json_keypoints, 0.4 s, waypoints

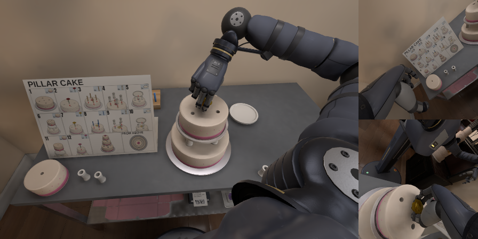R 373 -317 238, 18 10 -98, -48 88 0, 17, tips 15 26 124, 24 62 126, 6 54 125, -10 40 63, -21 40 57. L 448 260 330, -1 0 -100, -81 59 1, 47, tips 15 -5 124, 15 -89 125, 6 -44 74, -9 -40 66, -21 -39 59. Base. Head -35 49. Camera 114 -45 585, 54 -38 -75, -57 -82 0
{"right": {"points": [352.1, -328.7, 355.9, 382.3, -333.4, 238.4, 364.6, -300.9, 238.3], "thumb": [14.7, 26.4, 124.3], "index": [24.3, 62.4, 125.7], "middle": [5.9, 54.2, 125.2], "ring": [-9.6, 40.1, 62.8], "little": [-21.5, 39.5, 56.7]}, "left": {"points": [448.9, 260.1, 450.0, 420.9, 279.6, 330.2, 475.1, 240.3, 329.9], "thumb": [15.2, -4.5, 124.1], "index": [15.1, -89.2, 125.3], "middle": [6.1, -43.7, 74.2], "ring": [-9.5, -40.2, 65.9], "little": [-20.9, -39.2, 59.4]}, "base": [0.0, 0.0, 0.000], "head": [-0.610, 0.854]}

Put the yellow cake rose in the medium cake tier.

{"right": {"points": [352.2, -328.9, 357.4, 382.9, -334.5, 239.9, 364.2, -300.2, 239.9], "thumb": [14.7, 24.4, 124.5], "index": [24.2, 64.1, 125.9], "middle": [5.9, 56.1, 125.1], "ring": [-9.7, 40.2, 62.7], "little": [-21.3, 39.5, 56.6]}, "left": {"points": [448.2, 261.3, 450.7, 420.3, 279.9, 330.7, 474.3, 240.9, 330.6], "thumb": [15.3, -5.0, 124.5], "middle": [6.1, -43.7, 73.8], "ring": [-9.5, -40.3, 66.1], "little": [-21.5, -39.0, 60.0]}}
